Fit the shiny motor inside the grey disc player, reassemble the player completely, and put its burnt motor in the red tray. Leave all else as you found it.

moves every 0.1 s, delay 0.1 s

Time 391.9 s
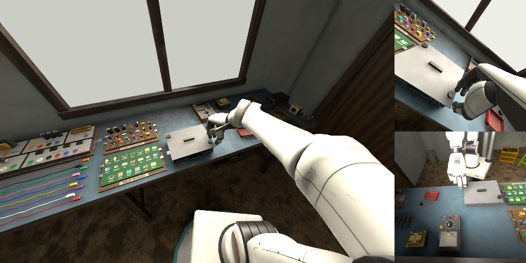C546 R519632365499600500464500593028t521542676i534591678m509590678r486557594l470556584e538534239 E504545

R469500491i501501500
R474500483
R486500480t511510499
R502500482t506507499
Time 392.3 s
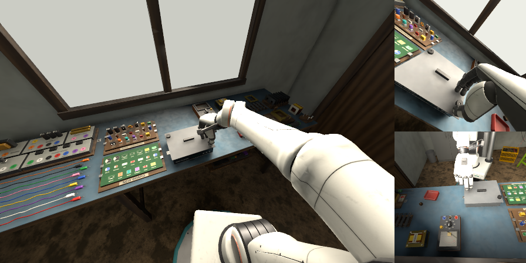C546 R508632363500600500464500593033t519537677i534591678m509592678r486557594l470556584e541534238 E504545

R514499486t501502500
R526499498t499500500
R533500509t498498500
R527501515m499491498
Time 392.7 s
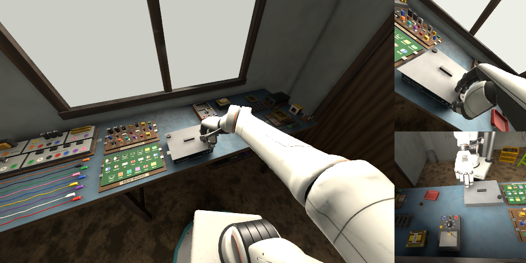C546 R515632359500600501464499593031t522543676i534593678m509598679r486557594l470556584e539536233 E504545

R515501519i498495499
R500501518i498494499m500499500
R487500513m500501500
R475499502i500499500
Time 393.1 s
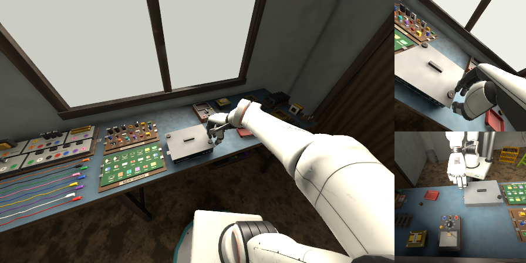C546 R519632365499600500464500593028t522541676i534591678m509590678r486557594l470556584e538534239 E504545

R469499491i500501500
R474499483t506504500
R486500480t511511500
R502500482t504506500
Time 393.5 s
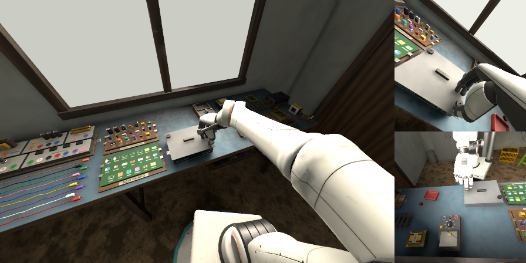C546 R508632363500600500464500593033t519537677i533591678m509592678r486557594l470556584e541534238 E504545

R514500486t500501500
R526500497
R533500508t498498500
R527501515t499499500m499491498
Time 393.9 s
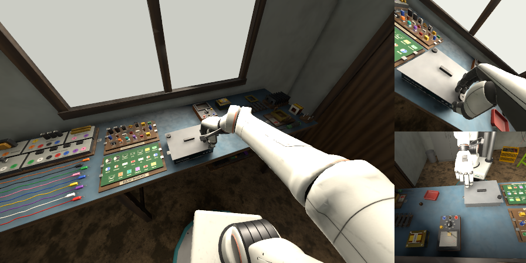C546 R513632358500600501464499593032t522542677i533592678m510599680r486557594l470556584e541536231 E504545

R515501519i499494499
R500501518i499493499m500499500
R487499514i500498500m500501500
R475499502
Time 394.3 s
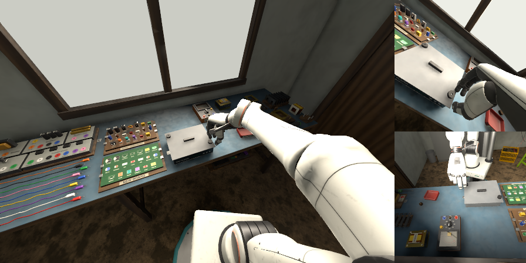C546 R519632365499600500464500593028t521542677i534591678m509590678r486557594l470556584e538534239 E504545

R469500491i500501500
R474500483t507504500i500501500
R486500480t512510499
R502500482t507507499
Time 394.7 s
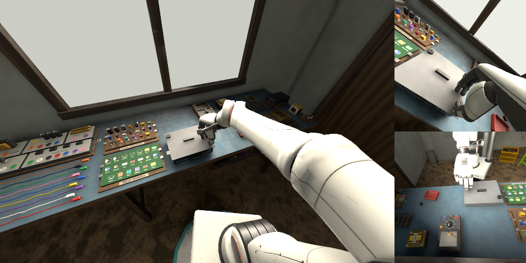C546 R508632363501600500464500593033t518537677i534591678m509592678r486557594l470556584e541534238 E504545

R514499486t501501500
R526499497
R533500508t497498500
R525501507m500491498
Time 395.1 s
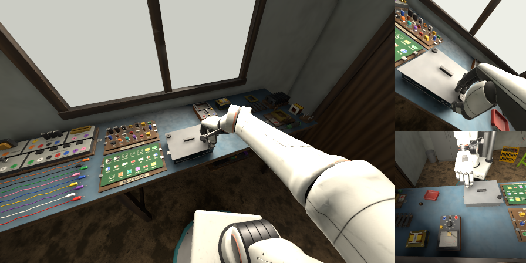C546 R513632358500600501464499593032t523542677i534591678m509599680r486557594l470556584e541536231 E504545

R513501503
Ri498491498m500499500
Ri498489498
Ri498488497m500501500
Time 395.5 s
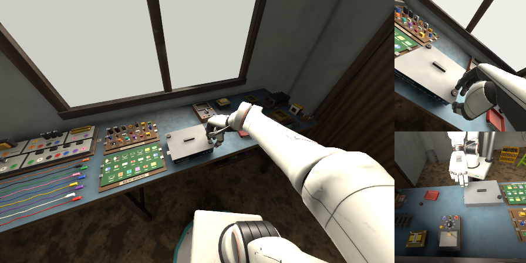C546 R519632360499600501464499593033t521541676i535599679m509591678r486557594l470556584e538536233 E504545

R503501503i498486497
R505502512i498485497
R501501516i498486497
R491500515
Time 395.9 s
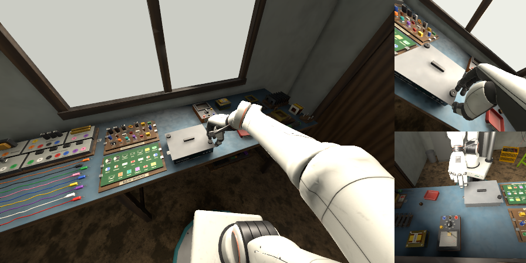C546 R519632363500600500464499593029t521541676i534590678m509592678r486557594l470556584e538535236 E504545

R480499507i500503501
R471500496i501507502
R473500486i501507502
R483500482t512508500i501504501
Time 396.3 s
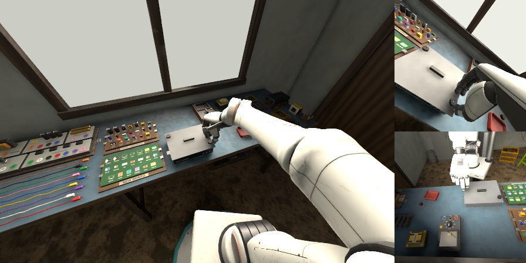C546 R512632366501600500464500593034t511535676i533587677m509592678r486557594l470556584e539534240 E504545

R498500488t512511500
R511500497t502503500i500501500
R515500502t499500500
R512501503t498498500
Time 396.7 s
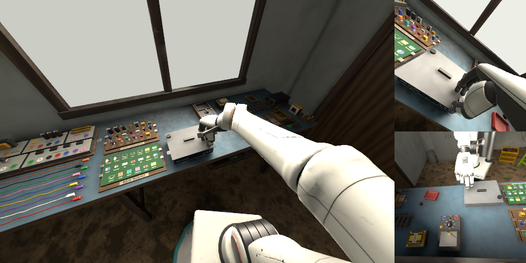C546 R510632361500600501464499593027t524543677i534591678m509592678r486557594l470556584e541535235 E504545

R507501502t498498500
hold
hold
Rt498498500
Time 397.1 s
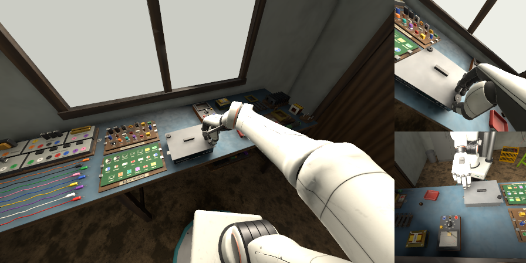C546 R514632362500600500464500593028t522542676i534591678m509592678r486557594l470556584e540535236 E504545

hold
Rt499504500i500495500m500495500
hold
Ri500494500m500495500
Rt500504500i500494500m500495500
Rt500505500i500494500m500495500
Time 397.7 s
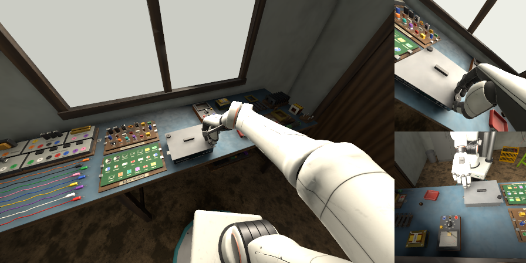C546 R514632362500600500464500593021t521544677i534586678m509587678r486557594l470556584e540535236 E504545

Rt500500499i500494500m500495500
Rt500505499i499498499m500498499
Rt501513496i499495497m499495497r500500497l500500497
Rt502521495i498493497m499492496r500500496l501500496
